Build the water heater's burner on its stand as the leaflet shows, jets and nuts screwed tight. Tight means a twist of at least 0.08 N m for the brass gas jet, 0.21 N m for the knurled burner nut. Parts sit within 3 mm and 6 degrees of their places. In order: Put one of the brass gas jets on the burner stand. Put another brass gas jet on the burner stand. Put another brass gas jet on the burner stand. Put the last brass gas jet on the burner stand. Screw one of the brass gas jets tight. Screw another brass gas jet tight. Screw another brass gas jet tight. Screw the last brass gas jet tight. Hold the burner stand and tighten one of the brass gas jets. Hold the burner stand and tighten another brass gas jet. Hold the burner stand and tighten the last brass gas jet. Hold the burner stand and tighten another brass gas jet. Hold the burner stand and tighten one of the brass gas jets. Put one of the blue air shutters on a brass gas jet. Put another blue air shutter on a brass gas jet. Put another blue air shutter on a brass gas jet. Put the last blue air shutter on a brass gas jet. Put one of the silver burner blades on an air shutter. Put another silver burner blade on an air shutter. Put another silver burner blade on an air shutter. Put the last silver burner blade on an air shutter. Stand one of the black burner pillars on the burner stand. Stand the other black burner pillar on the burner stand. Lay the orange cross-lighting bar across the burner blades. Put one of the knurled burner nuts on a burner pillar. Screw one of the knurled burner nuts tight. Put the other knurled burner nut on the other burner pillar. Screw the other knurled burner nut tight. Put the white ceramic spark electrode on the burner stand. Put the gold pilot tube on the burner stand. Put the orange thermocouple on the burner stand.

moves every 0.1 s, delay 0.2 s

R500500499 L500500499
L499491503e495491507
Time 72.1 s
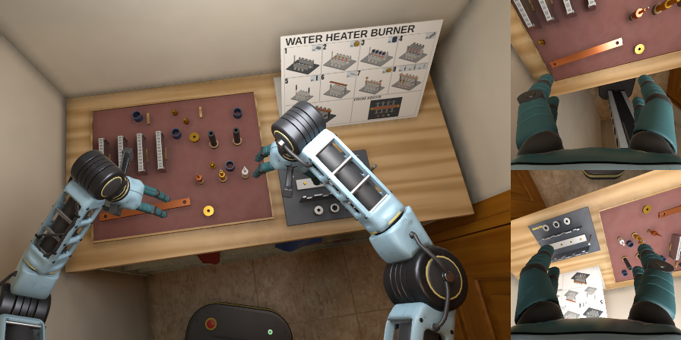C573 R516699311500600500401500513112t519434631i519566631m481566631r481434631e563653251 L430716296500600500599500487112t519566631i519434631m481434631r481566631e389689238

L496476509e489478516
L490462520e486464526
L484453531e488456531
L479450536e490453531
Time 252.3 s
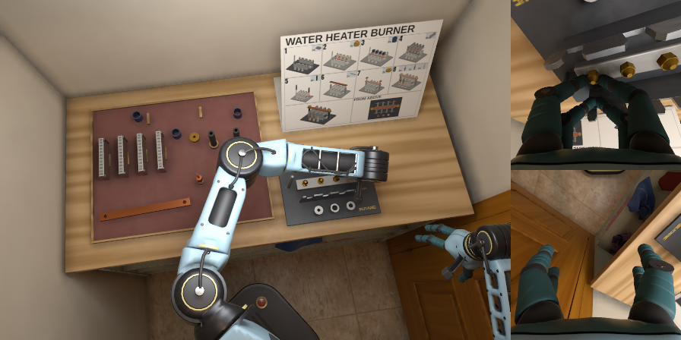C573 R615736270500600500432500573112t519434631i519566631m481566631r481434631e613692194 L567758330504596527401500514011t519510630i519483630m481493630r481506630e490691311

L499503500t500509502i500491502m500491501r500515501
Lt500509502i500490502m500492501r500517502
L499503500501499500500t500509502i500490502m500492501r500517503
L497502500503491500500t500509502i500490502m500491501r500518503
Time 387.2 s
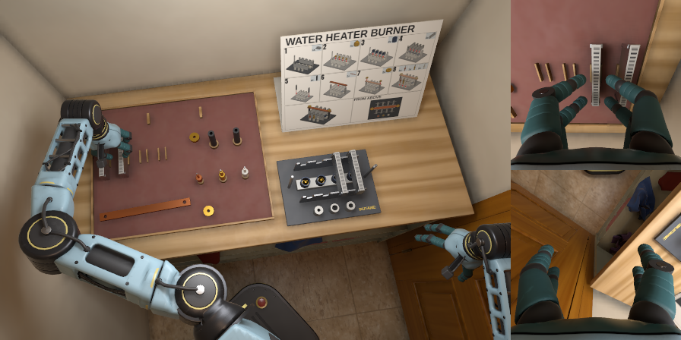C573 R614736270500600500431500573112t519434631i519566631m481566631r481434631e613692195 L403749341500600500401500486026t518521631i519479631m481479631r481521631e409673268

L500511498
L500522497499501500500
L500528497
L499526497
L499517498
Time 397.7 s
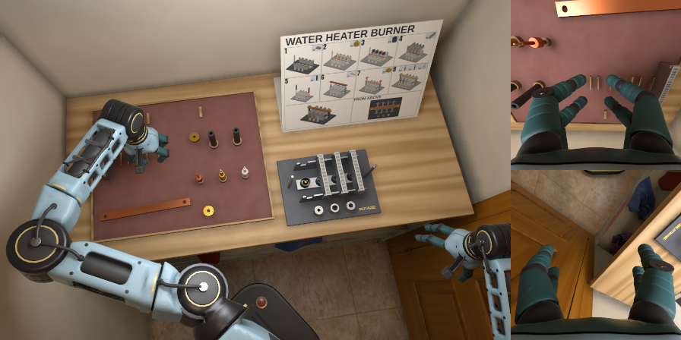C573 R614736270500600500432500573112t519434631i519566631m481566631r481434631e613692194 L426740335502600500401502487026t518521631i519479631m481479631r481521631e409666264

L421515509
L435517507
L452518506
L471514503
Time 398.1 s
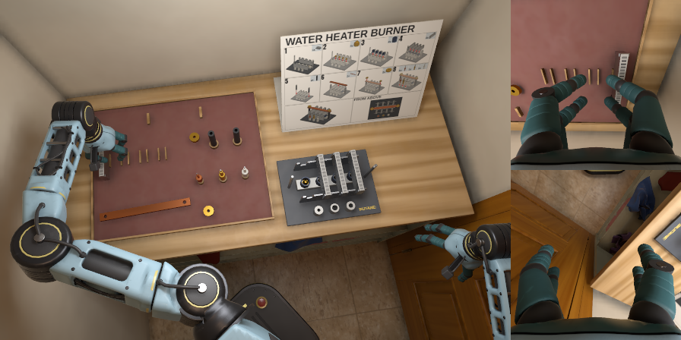C573 R614736270500600500431500573112t519434631i519566631m481566631r481434631e613692194 L399745338502600499401502487026t518521631i519479631m481479631r481521631e409669264

L486508502
hold
hold
hold
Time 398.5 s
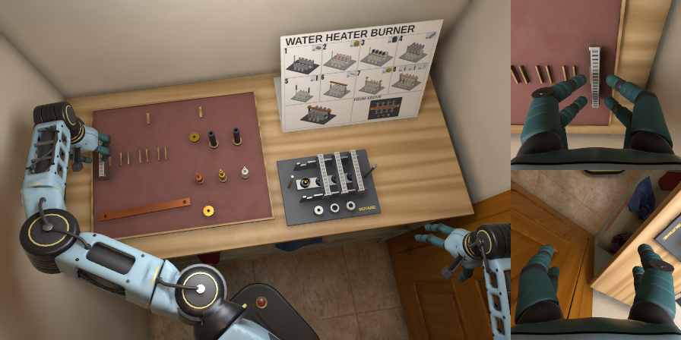C573 R614736270500600500431500573112t519434631i519566631m481566631r481434631e613692194 L389749339501600499401501487026t518521631i519479631m481479631r481521631e409673268

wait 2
L501500499
hold
L501501499
L501501499
hold
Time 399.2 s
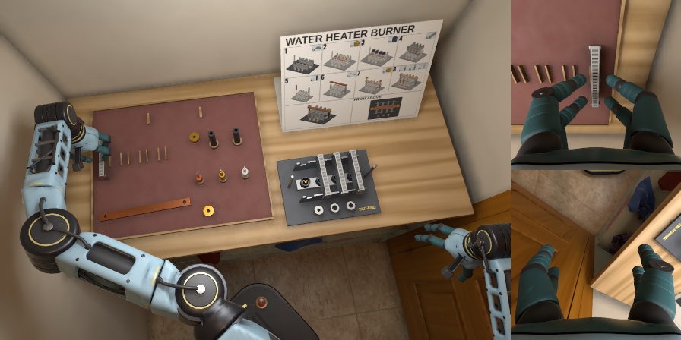C573 R614736270500600500431500573112t519434631i519566631m481566631r481434631e613692195 L389749339500600500401500487026t518521631i519479631m481479631r481521631e409673269

hold
L500500499
L500502499
L500511499
L500521499501499500500
L500527499
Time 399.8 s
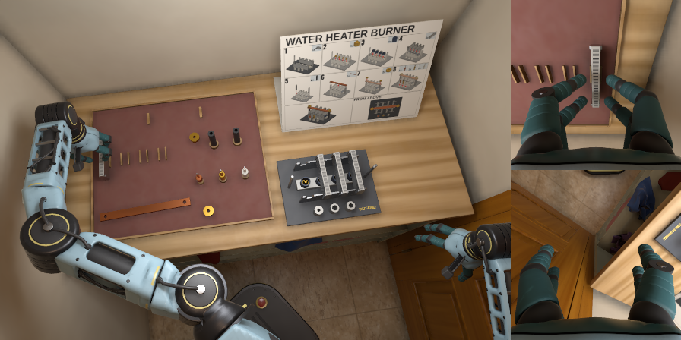C573 R614736270500600500431500573112t519434631i519566631m481566631r481434631e613692195 L389750339500600500401500487026t518521631i519479631m481479631r481521631e409673269

L500525499
L500517499
hold
L500503498
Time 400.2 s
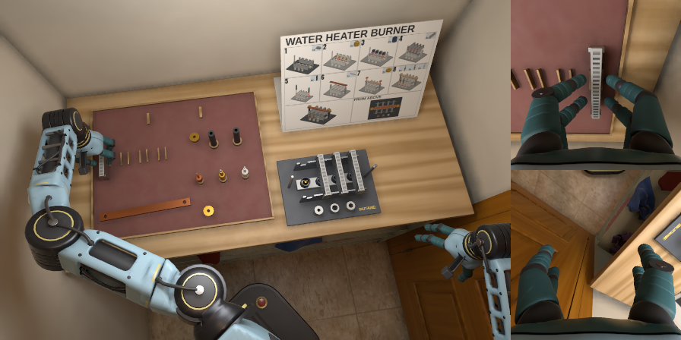C573 R614736270500600500431500573112t519434631i519566631m481566631r481434631e613692195 L389757339500600500401500487026t518521631i519479631m481479631r481521631e410675270

Lt500495500i500504500m500505500r500496500
hold
Lt500495500m500505500r500496500
Lt500495500i500504500m500505500r500496500
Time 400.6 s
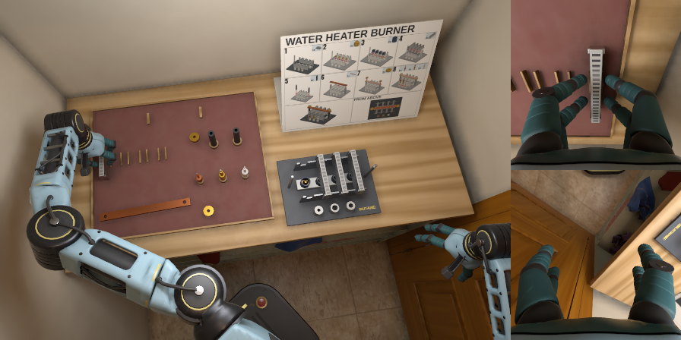C573 R614736270500600500432500573112t519434631i519566631m481566631r481434631e613692195 L389758339500600500401500487022t518519631i519481631m481481631r481519631e410676270

Lt500496500m500504500r500496500
Lt500497500i500504500m500503500r500496500
Lt500496498i500506498m500507497r500494498
Lt500485493i500521490m500523489r500479490
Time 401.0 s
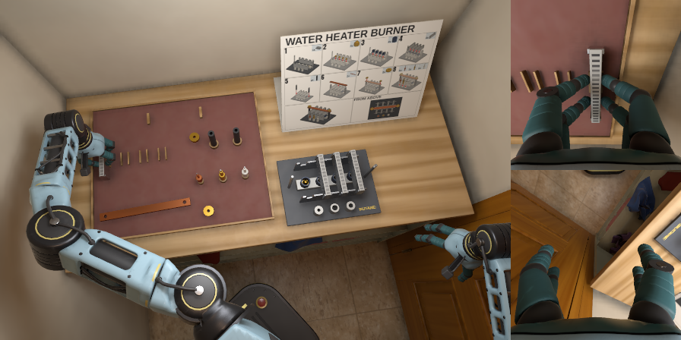C573 R614736270500600500431500573112t519434631i519566631m481566631r481434631e613692195 L389758339500600500401500487012t518514631i519485631m481486631r481515631e410676270

Lt500478488i500532481m500534479r500468480
Lt500480489i500530482m500531481r500470481
Lt500481491i500528484m500529483r500471483
Lt500482491i500527484m500528483r500472484
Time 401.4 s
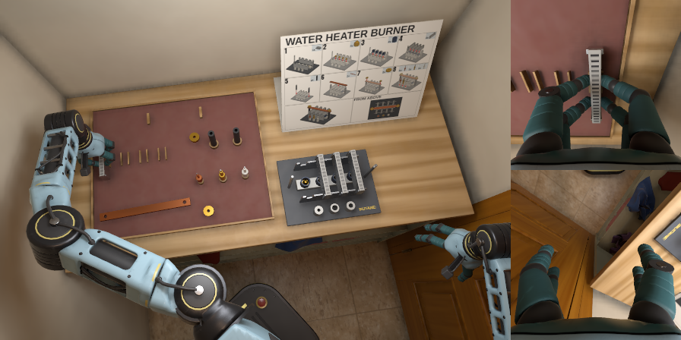C573 R614736270500600500431500573112t519434631i519566631m481566631r481434631e613692195 L389758339500600500401500487007t518511630i519488630m481489630r481512630e410676270

hold
Lr500473484
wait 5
L500482498
L502464498
L512443497
L527435495
L548444492
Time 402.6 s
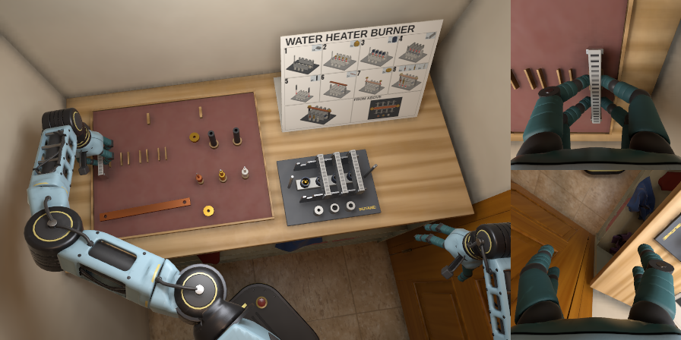C573 R614736270500600500431500573112t519434631i519566631m481566631r481434631e613692195 L389754339500600500401500486007t518511630i519487630m481488630r481512630e409674269

L567461489
L581478487
L587487486e501490495
L589491486499500499500e502495502
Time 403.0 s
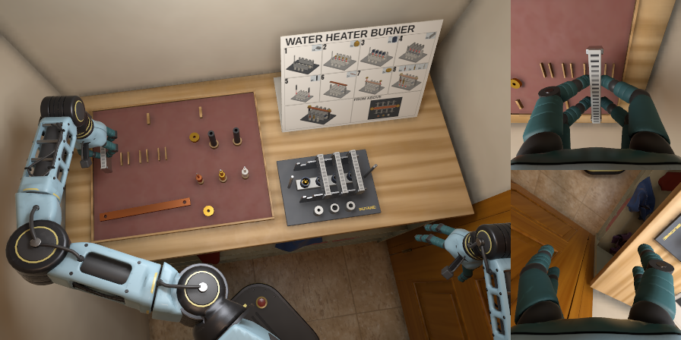C573 R614736270500600500432500573112t519434631i519566631m481566631r481434631e612692195 L405735337499600501401499486007t518511630i519487630m481488630r481512630e409665261

L589492486e503499510
L589492486
L590492485
L590492485
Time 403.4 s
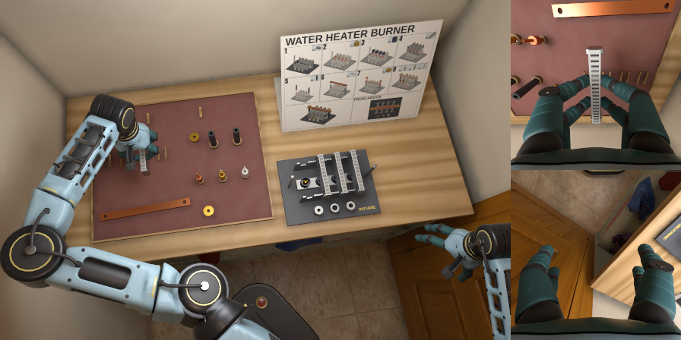C573 R614736270500600500432500573112t519434631i519566631m481566631r481434631e613692195 L433731334499600501401499486007t518511630i519487630m481488630r481512630e409663263

L590493485
L589493485
L589493485
L589493485t500483492
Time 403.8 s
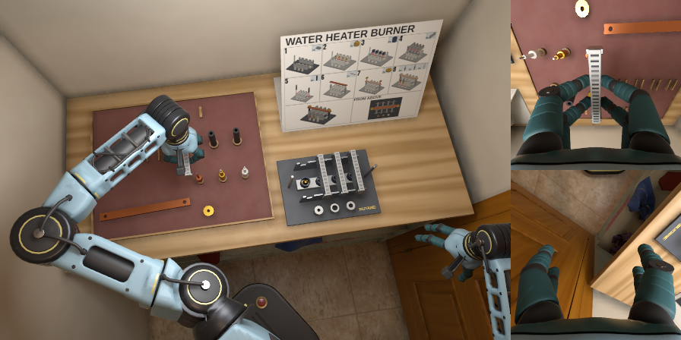C573 R614736270500600500432500573112t519434631i519566631m481566631r481434631e613692195 L462729330499600500401499486007t518511630i519487630m481488630r481512630e413665275

L590492485
L590492486
L590492485
L589493486e575541552
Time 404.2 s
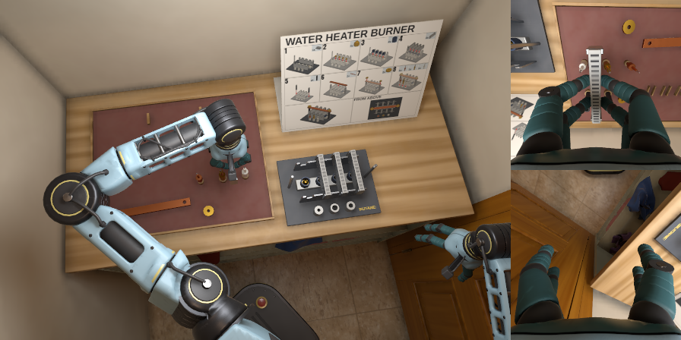C573 R614736270500600500432500573112t519434631i519566631m481566631r481434631e613692195 L487727327499600500401499486007t518511630i519487630m481488630r481512630e421671289

L587496485500500499500
L578509486
L565525488
L544538491
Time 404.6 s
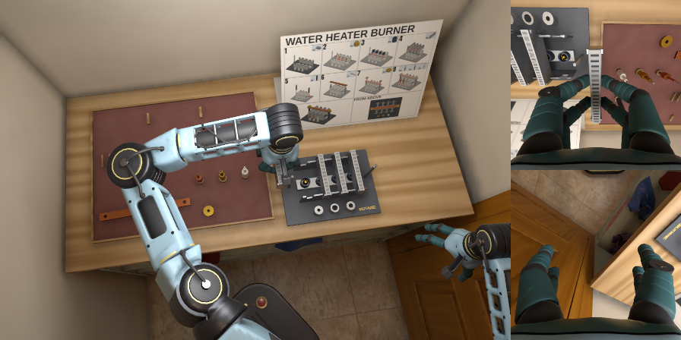C573 R614737270500600500432500573112t519434631i519566631m481566631r481434631e613692194 L516724323499600499401499486007t518511630i519487630m481488630r481512630e443684307

L524542495
L509532497
hold
hold
